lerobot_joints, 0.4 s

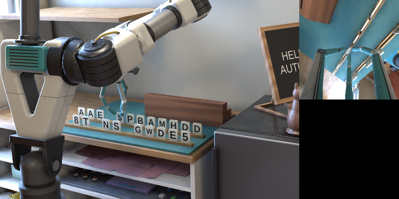R joints 121 24 -115 110 -90 62 88, 521 31 68, 25 9 -96, -97 6 -24, 21, tips 0 -17 200, 14 9 200, -15 8 199. Torso joints 231. Base. Camera -1032 -937 615, 85 46 -27, 46 -89 -5
{"j1.pos": 121.2, "j2.pos": 23.6, "j3.pos": -114.6, "j4.pos": 109.6, "j5.pos": -90.1, "j6.pos": 62.1, "j7.pos": 88.2, "grip.pos": 12, "thumb_x.pos": 0.0, "thumb_y.pos": -16.8, "thumb_z.pos": 199.7, "index_x.pos": 14.5, "index_y.pos": 8.8, "index_z.pos": 199.9, "middle_x.pos": -14.7, "middle_y.pos": 8.1, "middle_z.pos": 199.3, "t1.pos": 231.2, "forward.pos": 0.0, "left.pos": 0.0, "turn_left.pos": 0.0}

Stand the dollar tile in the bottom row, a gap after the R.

{"j1.pos": 117.9, "j2.pos": 23.8, "j3.pos": -115.4, "j4.pos": 105.0, "j5.pos": -84.9, "j6.pos": 61.3, "j7.pos": 81.6, "grip.pos": 6, "thumb_x.pos": 0.0, "thumb_y.pos": -10.8, "thumb_z.pos": 199.7, "index_x.pos": 9.5, "index_y.pos": 5.8, "index_z.pos": 199.9, "middle_x.pos": -10.7, "middle_y.pos": 6.1, "middle_z.pos": 199.3, "t1.pos": 231.1, "forward.pos": 0.0, "left.pos": 0.2, "turn_left.pos": 0.0}
